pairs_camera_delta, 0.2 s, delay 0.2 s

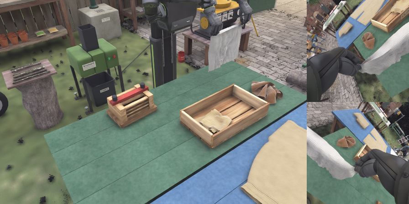R 344 -388 1404, -2 72 69, 61 56 -56, 0, tips 13 43 101, 18 47 106, 3 42 104, -11 39 102, -23 40 92. L 537 -484 1507, -1 72 70, -54 -59 60, 0, tips 13 -41 101, 19 -49 105, 3 -44 104, -11 -41 102, -23 -43 92. Base. Camera 858, -6 -80 -60

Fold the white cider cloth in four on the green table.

R: position x=+5 y=-3 z=+2 rotation rx=-0.1 ry=-0.1 rz=+0.1 thumb thumb_x=+9 thumb_y=+38 thumb_z=-37 index index_x=-3 index_y=-32 index_z=-20 middle middle_x=+2 middle_y=-12 middle_z=-8 ring ring_x=+0 ring_y=+0 ring_z=+0 little little_x=+0 little_y=+0 little_z=+0 | L: position x=+5 y=-2 z=+3 rotation rx=-0.4 ry=-0.6 rz=+0.0 thumb thumb_x=+10 thumb_y=-38 thumb_z=-37 index index_x=-3 index_y=+30 index_z=-19 middle middle_x=+2 middle_y=+14 middle_z=-8 ring ring_x=+0 ring_y=+0 ring_z=+0 little little_x=+0 little_y=+0 little_z=+0 | base forward=+0 left=+70 turn_left=+0.0
